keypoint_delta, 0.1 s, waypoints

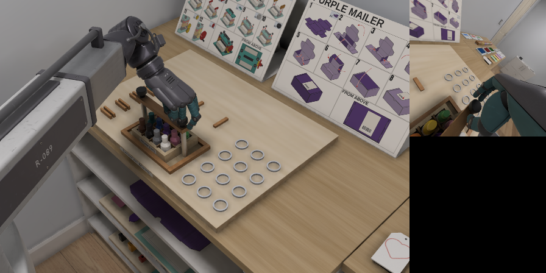R -74 723 871, 2 100 1, 85 -1 -52, 37, tips 14 21 122, 24 74 123, 7 74 123, -9 30 74, -18 31 66. Base. Camera 868, -2 67 75, 100 3 0

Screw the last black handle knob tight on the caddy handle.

R501500500502500498494500503t500500500i500500500m500499500r499501502l500501503 B500500500
